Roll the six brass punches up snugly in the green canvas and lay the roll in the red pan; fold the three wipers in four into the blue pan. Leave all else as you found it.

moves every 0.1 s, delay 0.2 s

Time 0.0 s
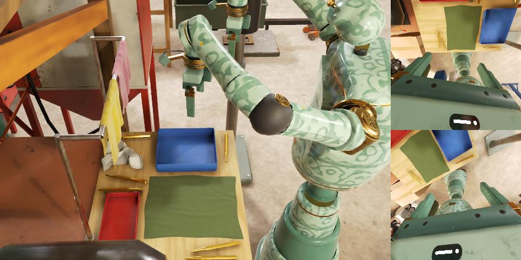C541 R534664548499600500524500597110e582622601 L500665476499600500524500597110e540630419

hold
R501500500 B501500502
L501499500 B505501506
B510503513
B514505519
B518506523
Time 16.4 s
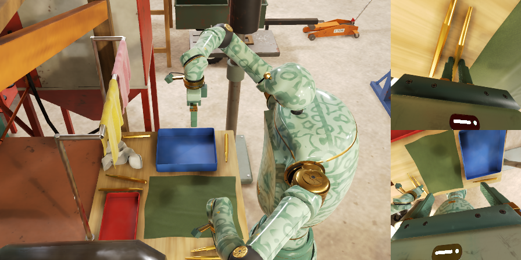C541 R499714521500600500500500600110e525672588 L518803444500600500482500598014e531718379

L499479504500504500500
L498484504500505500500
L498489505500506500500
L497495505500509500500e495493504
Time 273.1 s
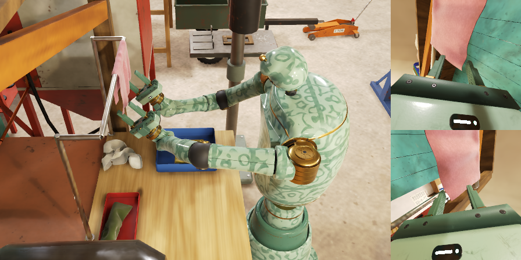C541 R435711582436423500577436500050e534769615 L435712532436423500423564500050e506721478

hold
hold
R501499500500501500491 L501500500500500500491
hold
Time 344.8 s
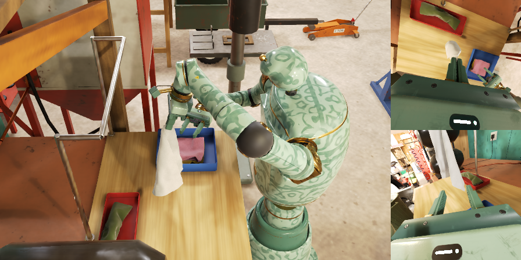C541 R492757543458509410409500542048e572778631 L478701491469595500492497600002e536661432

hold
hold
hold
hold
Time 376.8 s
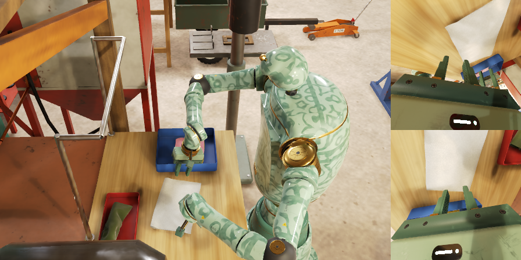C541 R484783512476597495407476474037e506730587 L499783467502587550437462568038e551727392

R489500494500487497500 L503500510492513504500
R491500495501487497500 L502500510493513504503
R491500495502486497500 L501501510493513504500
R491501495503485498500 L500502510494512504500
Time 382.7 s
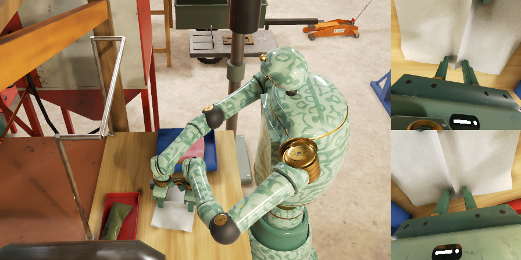C541 R466802493493600501481500402028e517738547 L495803489494600501520500598027e521739420

hold
R500503501500500499495 L500502500500499500496
hold
hold
hold
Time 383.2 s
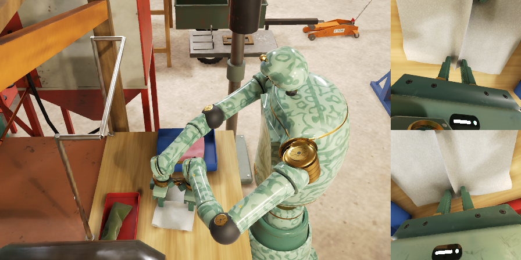C541 R466802493494600501481500402024e517738547 L495803489494600501519500598024e521739420

R500503502501500500495 L500502499500500500495
hold
R500503501
hold
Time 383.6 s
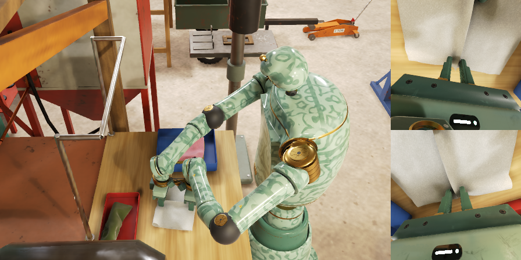C541 R466802493494600501481500402019e517738547 L495803489494600501519500598019e521739419

hold
hold
R500503501500500500496 L500502500500500499496
hold
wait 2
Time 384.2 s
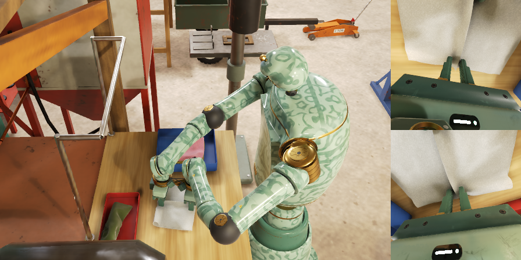C541 R466802493494600501481500402016e517738547 L495803489495600501519500598015e521739420

R500503501500501500495 L501502500500500500495
hold
hold
hold
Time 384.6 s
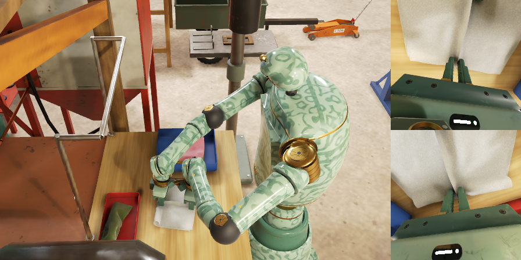C541 R466802493493600501480500402012e517738547 L495803489495600501519500598011e521739420

R500503501501500500497 L500502499500500500497
R500503501501500500497
hold
R501503502500500500500
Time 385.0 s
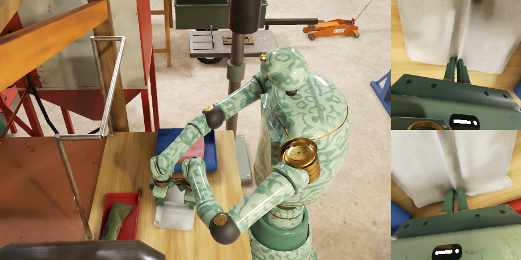C541 R466802493493600502481500402009e517738546 L495803489495600501519500598007e521739419

R501503502500500500497 L500502500500500500497
R500503501
L501502500500500500504
hold
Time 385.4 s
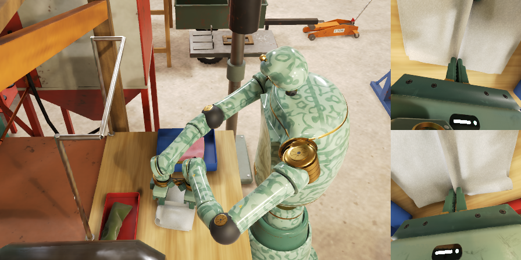C541 R466802493493600501481500402005e517738547 L495803489495600501519500598002e521739419

L500502500500500500495
hold
hold
hold
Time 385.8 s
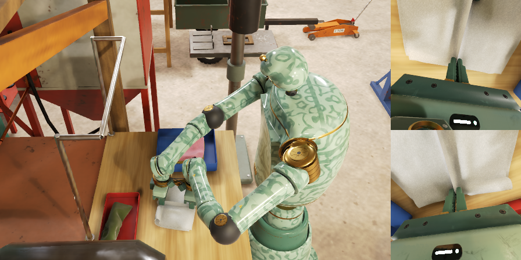C541 R466802493493600502481500402005e517738547 L495803489494600501519500598002e521739419

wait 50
R500500501 L500499500
R500497501 L500496499
R500494501 L500493500
R500491501 L501492500
R500491500 L501491500
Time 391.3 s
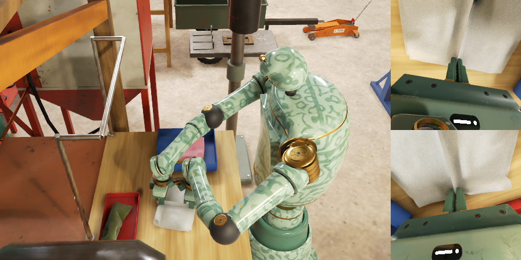C541 R466801494494600502481500402004e516738548 L495801488495600501519500598002e521738419

R501491500 L500490500
R501490500 L501490501
R500488500 L501489501
R500487501 L500487500
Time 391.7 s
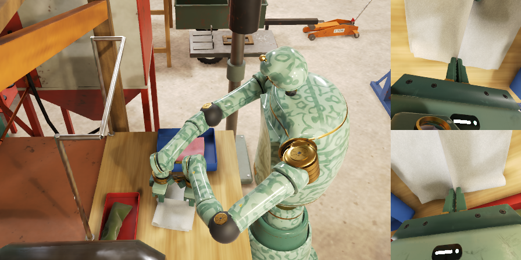C541 R466797494493600502481500402004e515737549 L495797489495600501519500598002e520735419

R500487501 L500487500
R500486500 L501486500
R501485500 L501485500
R501484500 L500484500
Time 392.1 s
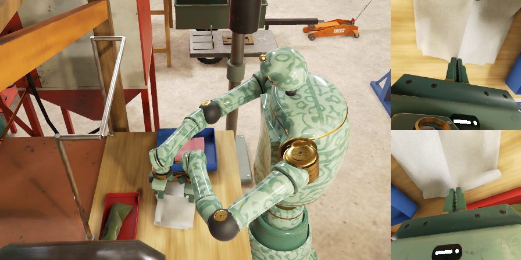C541 R466791494494600501481500402004e514734550 L495792489494600501519500598002e520732418

R500485500 L500485500
R500490500 L500490500
hold
hold
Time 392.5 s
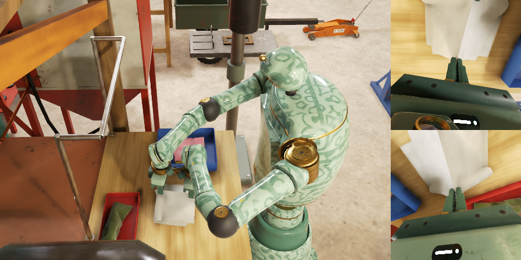C541 R466785494493600502481500402004e513732551 L495786488495600501519500598002e519728418

hold
R501498500 L501502501
R501497500 L501504500
R501496500 L501504500
R501496500 L501504500500500500510
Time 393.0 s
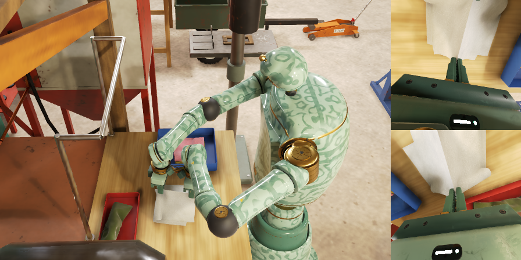C541 R466785494494600502481500402004e513731551 L495787488495600501519500598002e519728418

R501497500 L501504500500500500508
R501497501 L500503500500500500516
R501497501 L500503500
R501497500 L500503501500500500510
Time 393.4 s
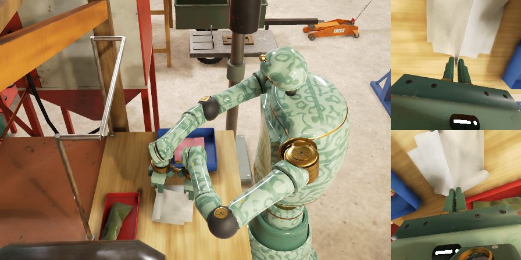C541 R467783494493600502481500402004e513731552 L495788488495600501519500598021e519729418

R501497500 L501502501
R501498500 L501502500500500500511
R501498500 L500502500
R501498500 L500501500
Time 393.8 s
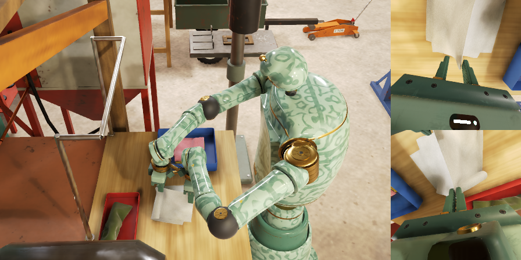C541 R467782494493600502481500402004e513730552 L495790489495600501519500598042e519730418

hold
L501500500
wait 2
R501496501501502504500e497496505 L501495498501502504503
R501492502502505507500 L501490496502505507504
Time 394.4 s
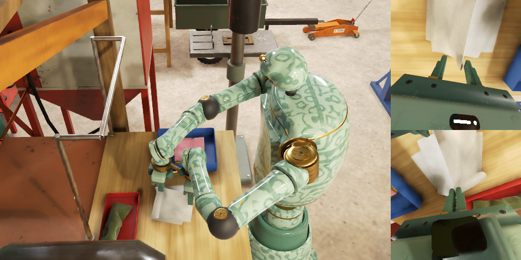C541 R467782494493600502481500402004e513730552 L495790489495600501519500598042e519730418

R502489502502506508500 L501488495503506509500
R501490502503506508500 L501489496503506509500
R500491503503505508500 L500489497503505509500
R501490503503505508500 L500490497503505508505
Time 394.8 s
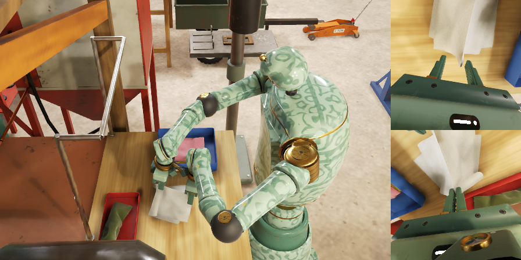C541 R467778494482598506472501404004e511728555 L496786487483598506528499596046e523730413

R501490504503506508500 L499490497503506508500
R501490504503506508500 L499491498503506509500
R501490505503505508500 L499492499503505509500
R501490505502505508500 L499493499502505509504
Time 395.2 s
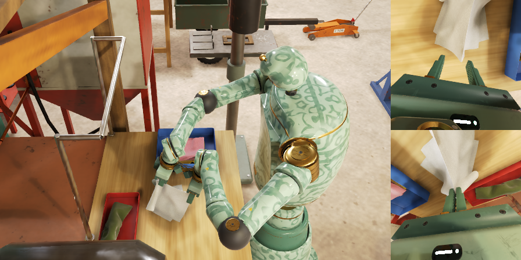C541 R467775496472595512465502406004e510725556 L495782485472595512535498594051e528730408

R501491505503505508500 L499494500502505508500
R501490504503506508500 L499494501503506508500
R502490505504506508500 L499495501504507508500
R502490506505507507500 L499495502505507508500
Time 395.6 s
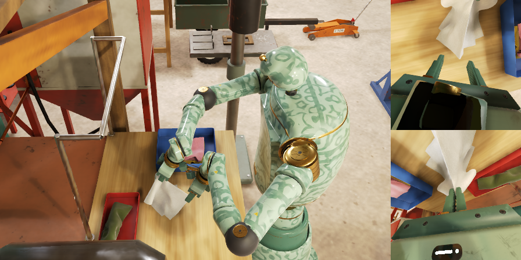C541 R468771498462590519457501409004e509722557 L495779485462591518542500591055e533731404

R502489507505507507500 L497495502505507508500
R502489507505507507495 L497496503505507507503
R501490507505507507500 L497496504505507507500
R501490508505507507500 L496496504506507507500
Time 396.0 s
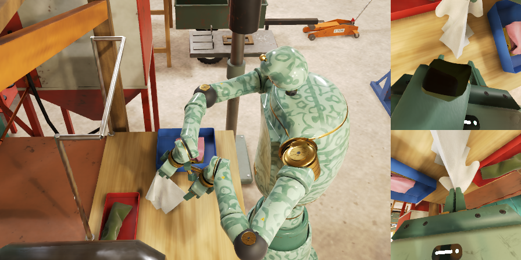C541 R468766501454584529448501414002e510718555 L493777486454584529552499585055e539733400

R502490509506507507500 L496496504506507507500
R502490509506507507500 L496496504505507507500
R502489510505507507500 L495496504505507508500
R502489510505507507500 L494497505505506508500
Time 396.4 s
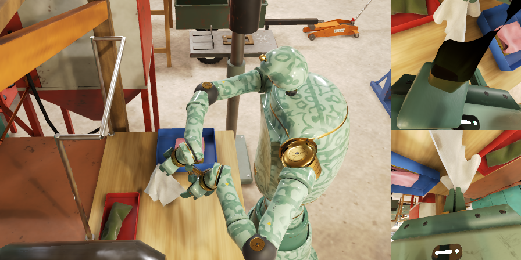C541 R469761505448575542438502422002e511713552 L491775488449575542563498578058e544734396

R502490510505508507500 L494497506505507507500
R502491509505507506500 L495498506505507506500
R502494506503504504500 L497498504503504504500
R501497502 L500499501501501502500
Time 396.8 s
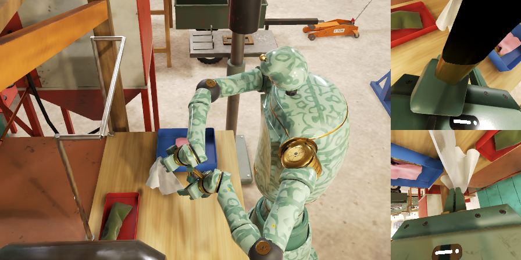C541 R470758509446567552431500428002e513708549 L489774490447567552570500572058e548735395

hold
hold
hold
hold
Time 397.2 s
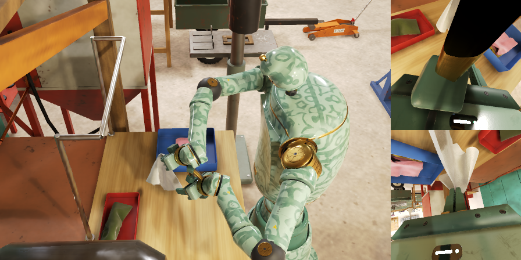C541 R470757509446564554429500430002e513707549 L489774491446564555571500570058e548735395

hold
hold
hold
hold
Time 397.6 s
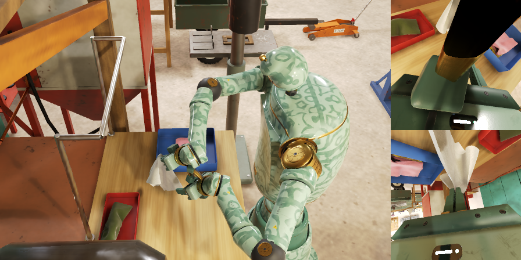C541 R470757509446564554429500429002e513707549 L489774491446564554571500570058e548735395

hold
hold
hold
hold
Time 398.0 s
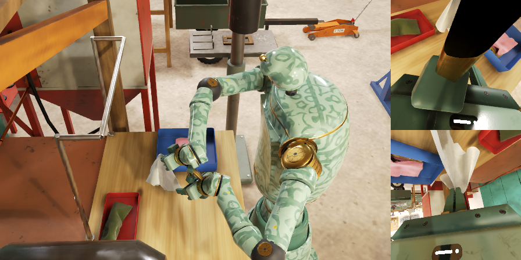C541 R470757509446564554429500429002e513707549 L488774491446564554571500570058e548735395

hold
hold
hold
hold
hold
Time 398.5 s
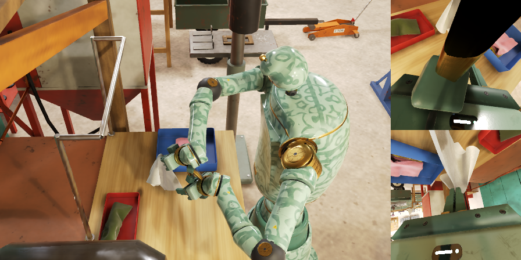C541 R470757509446564554429500430002e513707549 L488774491446564554571500570058e548735395

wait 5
L500503501
L500507501
L501508502
L501508502
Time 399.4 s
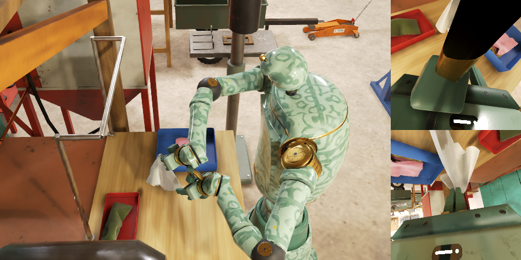C541 R470757509446564554429500429002e513707549 L488775491446564554571500570058e548736395

L501508502
L501508501500500500497
L500508501
L500507501
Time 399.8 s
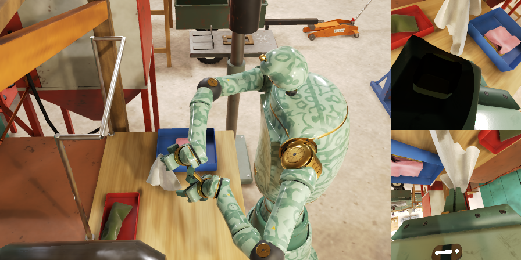C541 R470757509446564554429500429002e513707549 L488779492446564555571500570057e548738396

L500504501
hold
hold
R499490500500498500500 L500495501503498504500
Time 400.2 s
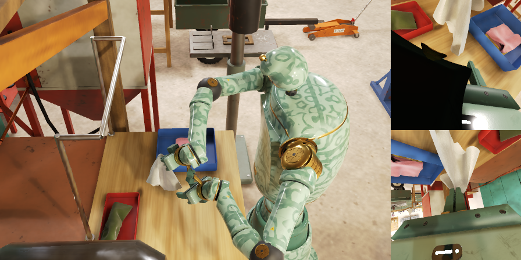C541 R470757509446564554429500429002e513707549 L488782492446564554571500570055e548739396

R497480500500496500500 L499490502507496508497
R497476500500495500500 L499488503508495510500
R497477500500495500500 L498488503507495510500
R496478500500495500500 L498488503507495510500
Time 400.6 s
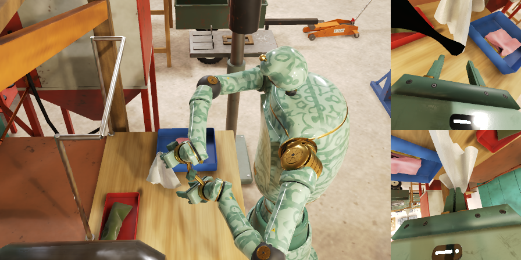C541 R469751509444565552432500427002e513703551 L488779492439556556568501573052e551742395

R496478500500496500500 L498487503508495510500
R497477500500496501500 L498487504508495510500
R497477500500495501500 L498487504507495510497
R496477500500495500500 L498487503507495510500
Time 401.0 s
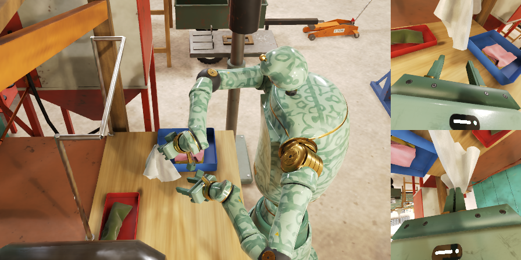C541 R467741509440565548438500422002e513698554 L487773494428540557562501578052e556748396

R496478500500495500500 L498487503508495510500
R496477500500495500500 L499486503508495510500
R497477500500495500500 L499486504507495510500
R497477500500495500500 L498486504506495510500
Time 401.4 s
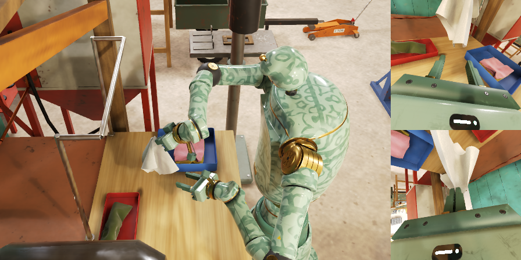C541 R466731509437565543444500417002e513694557 L486768495419522554556500583049e560755399

R496477500500495501500e502489506 L498486504505495511496
R496477500500495501500e503488505 L498485504505494511500e504519513
R497479499500495500500 L498486504505495510500
R498487500 L499492502503497507500
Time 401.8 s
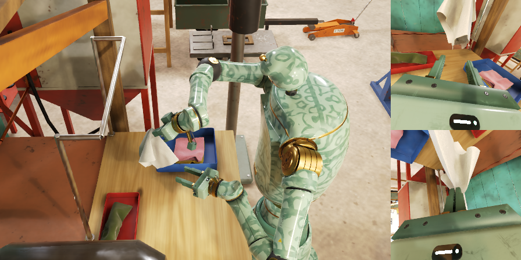C541 R464720509433564537451500413002e514689560 L485761497412502548548501588045e562764404

hold
L500500500
hold
R501499500500499500500
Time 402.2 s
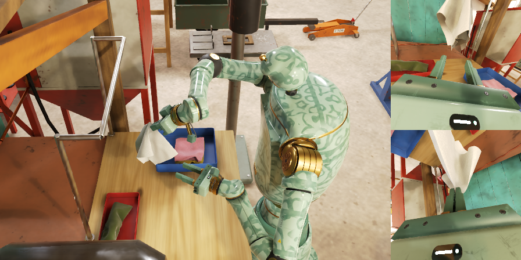C541 R463717509432564535454500411002e514688560 L484759497411495546546502589045e563767406

hold
hold
hold
hold
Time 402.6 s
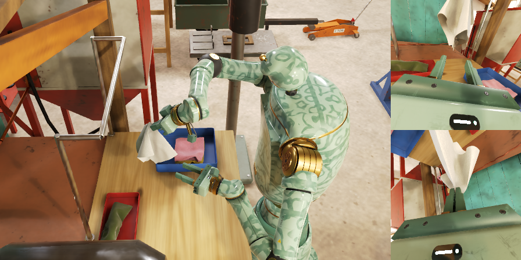C541 R463716509432564535454500411002e514688560 L484759497411495546546502589045e563767406

hold
hold
R499490500500498500500 L499493502502498505500
R497480500500496500500 L497486504504496509497
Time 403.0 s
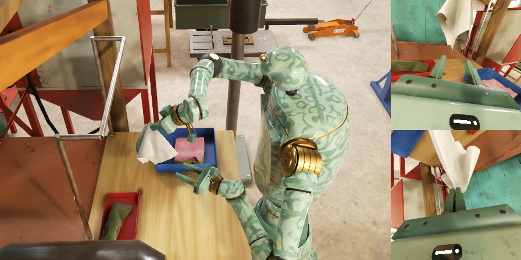C541 R463717509432564535454500411002e514688560 L484759497411495546546502589045e563767406

R496477501500495500500 L496484505505495511500
R496477500500495501500 L496484505505495511500
R497477499500495501500 L496484505505495511500
R497477500500495500500 L497483505505495511500e496514519
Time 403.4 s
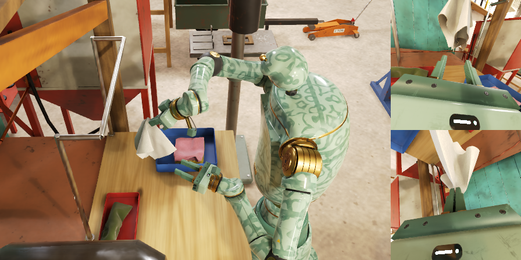C541 R462709509430565531460500408002e514686562 L483753499410481540540502592042e564774413

R496477500500495500500 L497483506505495512500
R497479500500495500500 L496484506505496511497
R499487500 L498491503503497506500
R500495500500499501500 L500497500501499502500
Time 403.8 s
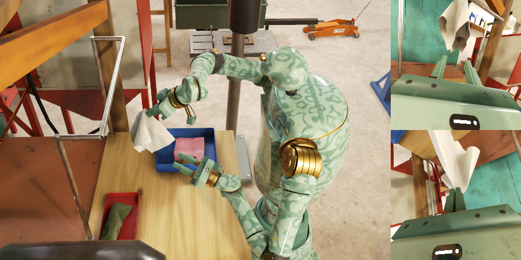C541 R460698508428565525468500405002e515684562 L481745501413461530532500595042e562780422

hold
hold
hold
hold
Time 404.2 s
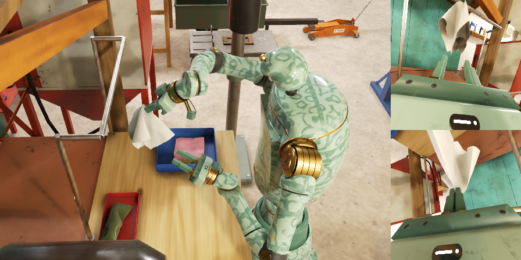C541 R460697508427564524468500405002e515684562 L481745501413459529531500595039e562781423

hold
hold
hold
hold
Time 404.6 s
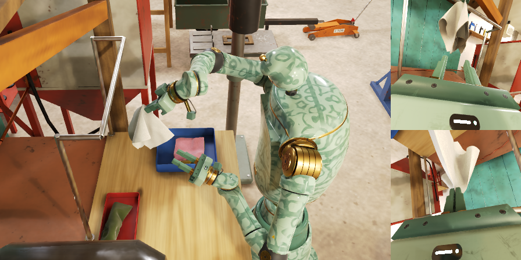C541 R460697508427564524468500405002e515684562 L481745501413459529531500595039e562781423

hold
hold
hold
hold
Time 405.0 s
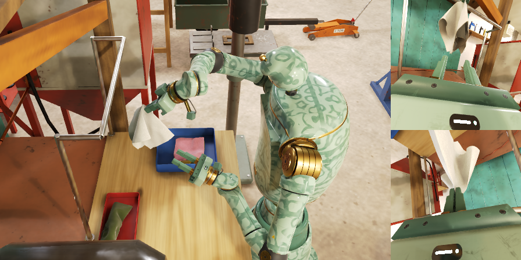C541 R460697508427564524468500405002e515684562 L481745501413459529531500595039e562781423

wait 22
R500497500 L497499501500499502500
R500495500 L493498501501497504500
R501495500 L492498501501497504500
R501495500 L492498501501497504500
R501495500 L492498501501497505500
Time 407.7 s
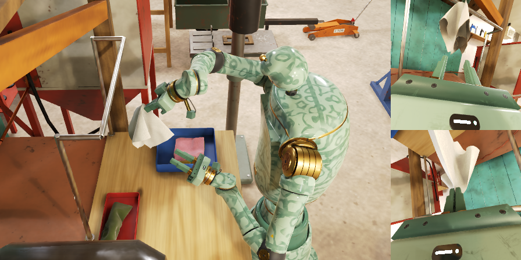C541 R460695508427564524468500405002e516683562 L478744502415455525528501596039e561782425

R500495500 L492499501501496505500
R500494500 L492499501501496504500
R501494500 L492498500501497504497
R501495500 L492498500501497504497
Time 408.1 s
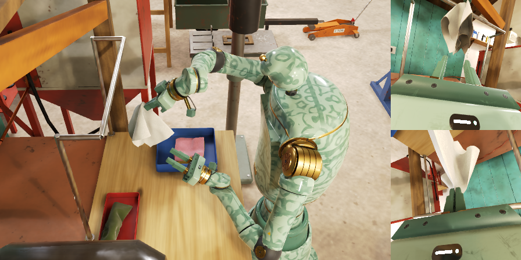C541 R460693508428564524468500405002e516682561 L474744502417448520523501597039e558784430

R500495500 L493499501501497504500
R500494501 L493499501501497505500
R501494501 L492499501501497505500
R501495500 L492498501501497504500
